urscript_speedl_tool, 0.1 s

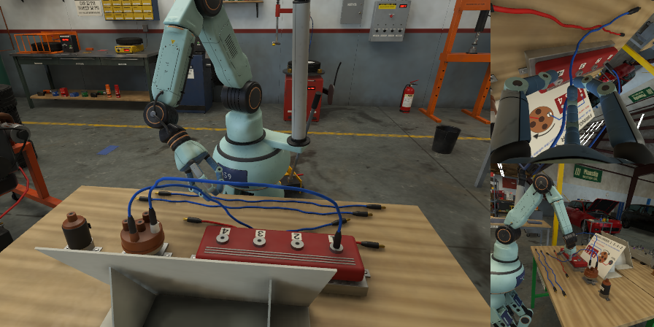R -83 410 670, 59 68 -43, 65 -72 -25, 20, tips 0 -34 146, 9 5 146, -8 5 146. Base. Camera 555, 0 44 90, 100 1 0

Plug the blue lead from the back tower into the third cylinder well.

speedl(in_tool([0.192, 0.132, 0.141, 0.14, 0.39, 0.97]), a=5)
rq_move(219)
set_thumb([0.000, 0.000, 0.000])
set_index([0.000, 0.000, 0.000])
set_middle([0.000, 0.000, 0.000])
set_base([0.000, 0.000, 0.00])
